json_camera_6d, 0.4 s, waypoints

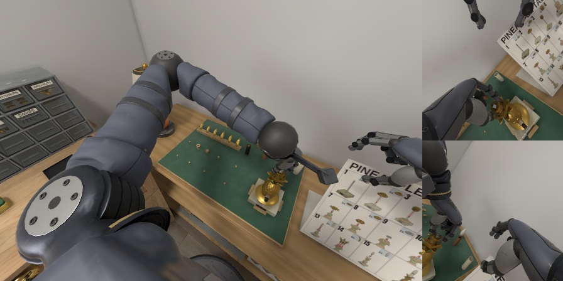R 360 51 351, -5 25 97, -8 -97 25, 59, tips 15 10 125, 24 83 125, 7 84 125, -10 40 66, -22 39 59. L 222 97 472, 0 70 71, -78 44 -44, 2, tips 2 -35 124, 29 -59 125, 7 -44 70, -10 -42 62, -21 -41 56. Base. Camera 612, 0 -71 -71
{"right": {"position": [0.360, 0.051, 0.351], "rotation": [-0.995, 0.068, -0.071, -0.084, -0.965, 0.248], "gripper": 0.059, "thumb": [0.015, 0.010, 0.125], "index": [0.024, 0.083, 0.125], "middle": [0.007, 0.084, 0.125], "ring": [-0.010, 0.040, 0.066], "little": [-0.022, 0.039, 0.059]}, "left": {"position": [0.222, 0.097, 0.472], "rotation": [0.625, 0.556, -0.548, -0.781, 0.445, -0.439], "gripper": 0.002, "thumb": [0.002, -0.035, 0.124], "index": [0.029, -0.059, 0.125], "middle": [0.007, -0.044, 0.070], "ring": [-0.010, -0.042, 0.062], "little": [-0.021, -0.041, 0.056]}, "base": [0.000, 0.000, 0.000]}

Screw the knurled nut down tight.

{"right": {"position": [0.360, 0.051, 0.352], "rotation": [-0.995, 0.068, -0.071, -0.084, -0.965, 0.248], "gripper": 0.058, "thumb": [0.016, 0.010, 0.125], "index": [0.024, 0.083, 0.125], "middle": [0.007, 0.083, 0.126], "ring": [-0.010, 0.040, 0.066], "little": [-0.021, 0.039, 0.059]}, "left": {"position": [0.223, 0.097, 0.473], "rotation": [0.625, 0.556, -0.548, -0.781, 0.445, -0.439], "gripper": 0.011, "thumb": [0.001, -0.028, 0.124], "index": [0.028, -0.067, 0.125], "middle": [0.007, -0.044, 0.069], "ring": [-0.010, -0.042, 0.062], "little": [-0.021, -0.041, 0.055]}, "base": [0.000, 0.000, 0.000]}
